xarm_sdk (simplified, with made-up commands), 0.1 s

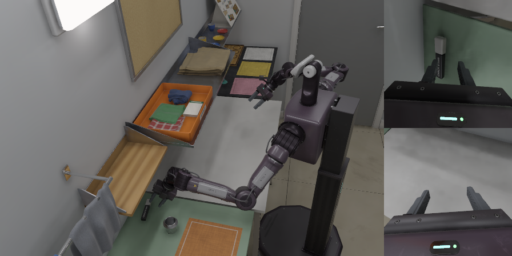R 430 -233 195, 53 52 -67, 71 -70 1, 79. L 580 576 43, 46 35 -81, -76 -32 -57, 41. Base. Camera -274 1375 1324, 48 -65 -59, -84 -54 -8
right.set_servo_cartesian([430.4, -232.7, 194.7, 179.1, -47.9, 46.0])
right.set_gripper_position(612)
left.set_servo_cartesian([579.6, 576.1, 43.2, -145.1, 6.8, -62.2])
left.set_gripper_position(320)
base.move(0.0, 0.0, 0.0)

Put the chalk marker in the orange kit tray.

right.set_servo_cartesian([430.7, -232.8, 194.6, 179.1, -47.9, 46.0])
left.set_servo_cartesian([587.7, 583.2, 43.6, -148.7, 6.7, -62.7])
